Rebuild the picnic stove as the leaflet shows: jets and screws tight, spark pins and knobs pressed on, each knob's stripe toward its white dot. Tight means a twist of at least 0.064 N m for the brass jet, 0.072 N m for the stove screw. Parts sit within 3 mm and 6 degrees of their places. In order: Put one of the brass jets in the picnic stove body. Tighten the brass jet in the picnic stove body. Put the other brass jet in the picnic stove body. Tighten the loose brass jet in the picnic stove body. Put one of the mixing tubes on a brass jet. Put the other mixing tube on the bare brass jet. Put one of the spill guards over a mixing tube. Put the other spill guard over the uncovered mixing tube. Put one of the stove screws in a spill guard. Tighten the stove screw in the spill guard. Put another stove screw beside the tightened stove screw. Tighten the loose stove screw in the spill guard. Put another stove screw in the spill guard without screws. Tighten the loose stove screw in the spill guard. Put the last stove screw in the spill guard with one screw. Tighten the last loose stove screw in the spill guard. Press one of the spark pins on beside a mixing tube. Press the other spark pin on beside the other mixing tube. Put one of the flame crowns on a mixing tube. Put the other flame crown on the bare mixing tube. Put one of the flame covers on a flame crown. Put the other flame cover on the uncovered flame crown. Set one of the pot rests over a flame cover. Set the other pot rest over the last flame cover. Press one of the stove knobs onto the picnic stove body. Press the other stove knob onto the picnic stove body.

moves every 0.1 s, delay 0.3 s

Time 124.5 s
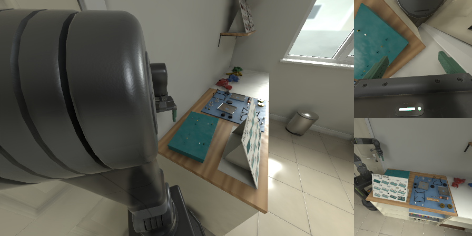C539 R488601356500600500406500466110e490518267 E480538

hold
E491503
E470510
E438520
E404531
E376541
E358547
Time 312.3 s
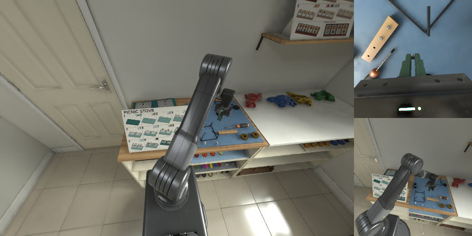C547 R587677408501600500417500556007e542556357 E494546

R460494521501481500500
R459494520500481500500
R458494519500481500500
R457495517500481500500
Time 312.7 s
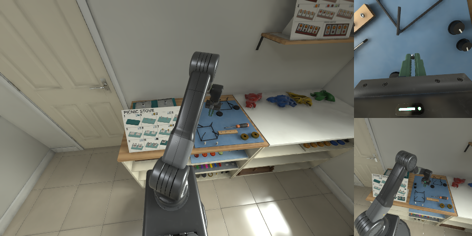C547 R573676418501600500406501535007e532555362 E494546

R456495516500481500500
R456494516500481500500
R456494515500481501500
R456494515500481501500
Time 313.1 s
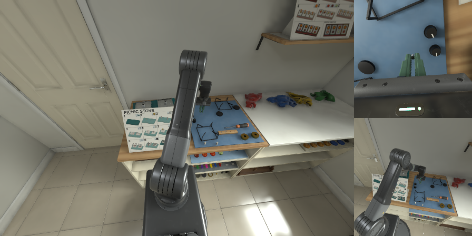C547 R556674426501600500400501507007e522554364 E494546

R456494516500482500500
R456495516500482500500
R456495515500481500500
R457494516501481500500
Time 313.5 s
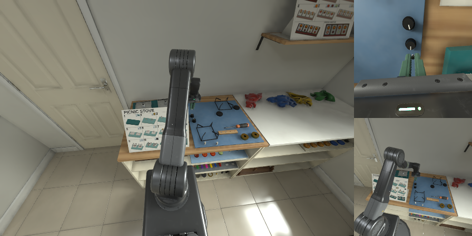C547 R535671434500600500403500475007e511553366 E494546

R457494516500481500500
R456495516500481500500
R456495515500481500500
R457495515500481501500
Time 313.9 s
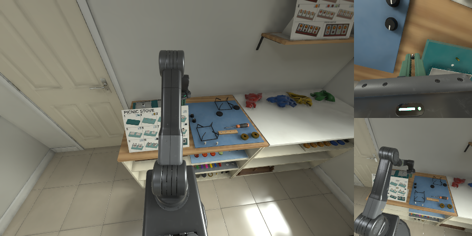C547 R516669441501600500414501450007e501555368 E494546

R457494515500481501500
R457495516501482500500
R456495516501482500500
R457496516500481500500
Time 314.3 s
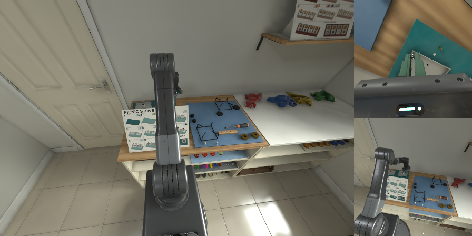C547 R498667448501600500431500427007e491558370 E494546

R458500515500481500500
R463512513500484500500
R471523510500488500500
R484526506500493501500
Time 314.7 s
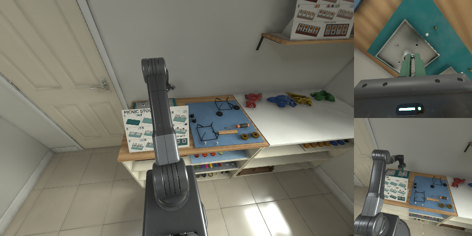C547 R479666455501600500454501411007e482563372 E494546

R494520502501497501500
R500510499
hold
R501499499
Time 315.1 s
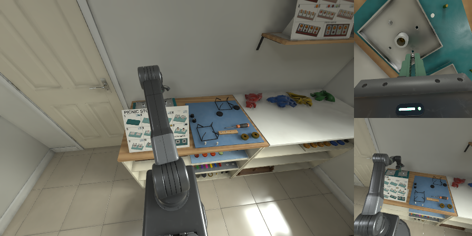C547 R469675459501600500468500405007e475573376 E494546

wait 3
R501499499
hold
hold
R501499499
hold
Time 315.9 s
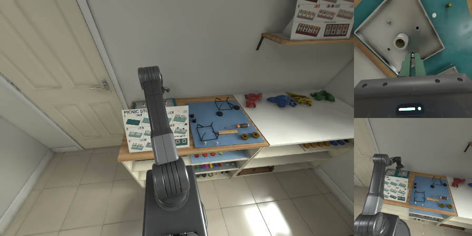C547 R469677459500600501468501405007e475574377 E494546

hold
R500500500
R500502500499500500500
R500504500498500500500
R500504499
R500504499499500500500
R500504499
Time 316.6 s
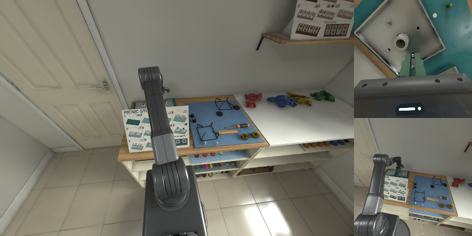C547 R469677459500600500468500405007e475575377 E494546

R500504499
R501504499
R501504499
R501504499
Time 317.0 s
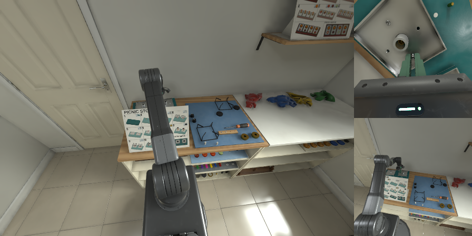C547 R469679459500600498468498405007e474577378 E494546

R500503499
hold
hold
R501500499501508500500
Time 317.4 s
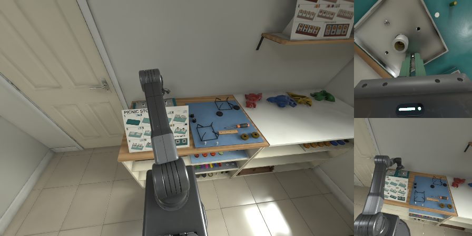C547 R469681459500600498468498405007e474578379 E494546

R501499499502518500500
R501499499501534500500
R501499499501548500500
R501499499500555500500
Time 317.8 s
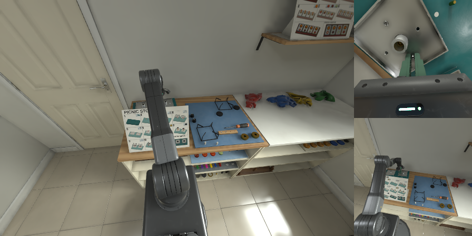C547 R469681459500600499464499407007e474578379 E494546

R501499499500556500500
R501499499500556500500
R501499499500556500500
R501499499500556500500
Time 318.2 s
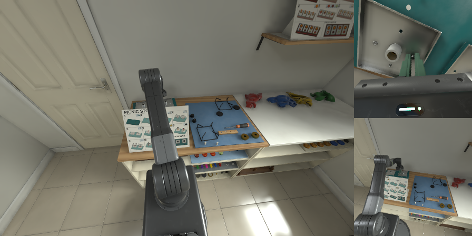C547 R469681459500600500422500438007e474577378 E494546

R501499499500556500500
R501499499500556500500
R501499499500556500500
R501499499501556500500
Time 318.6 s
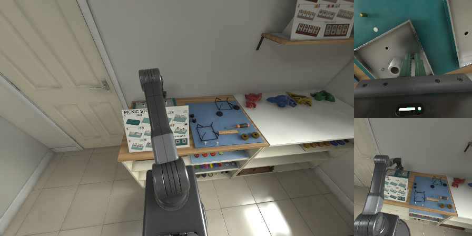C547 R469681459500600500403500526007e474577378 E494546

R501499499500556500500
R501499499500556500500
R501499499500556500500
R501499499500556500500
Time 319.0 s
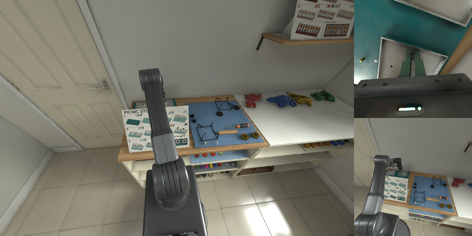C547 R469681459500600500445500583007e474577378 E494546

R501499499500557500500
R501499499500557499500
R501499499500552499500
R501499499500533500500
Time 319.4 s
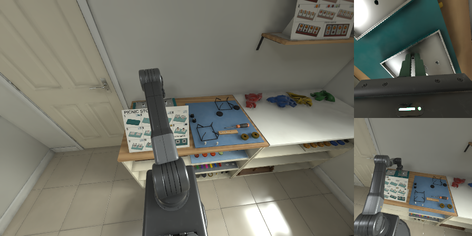C547 R469681459500600500534500594007e475577378 E494546

hold
hold
hold
R501499499500500500514
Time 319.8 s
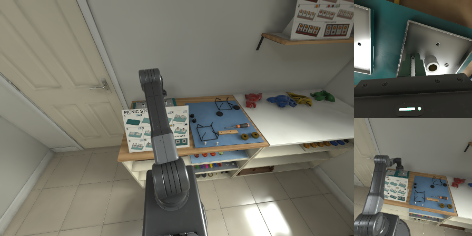C547 R469681459500600500586500550007e474577378 E494546

R501499499500500500510
hold
hold
hold
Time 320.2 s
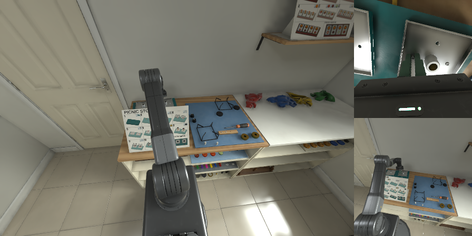C547 R469681459500600500587500549007e475577378 E494546

hold
R500499499500487500500
R500499499500463500500
R500499499501446500500
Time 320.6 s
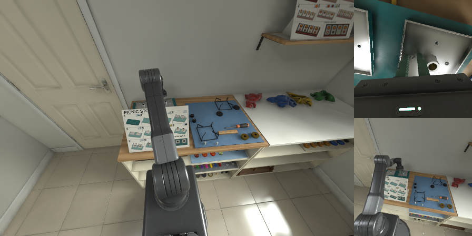C547 R469681459500600500587500549017e475577378 E494546

R500499499501441500500
R500499499500440500500
R500499499500440500500
R501499499500440500500
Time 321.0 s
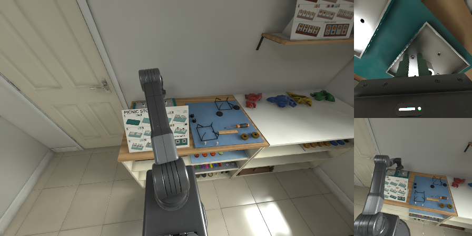C547 R469681459500600500547500588017e474577378 E494546

R501499499500440500500
R501499499500440500500
R500499499500440500500
R500499499500439500500
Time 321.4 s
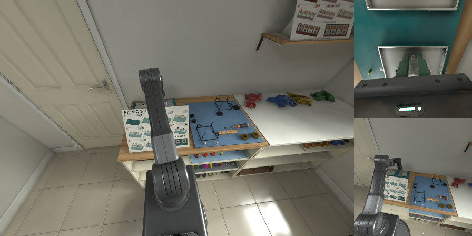C547 R469681459500600500461500592017e474577378 E494546

R500499499500439500500
R501500499500440499500
R501499499500440499500
R500499499500440500500
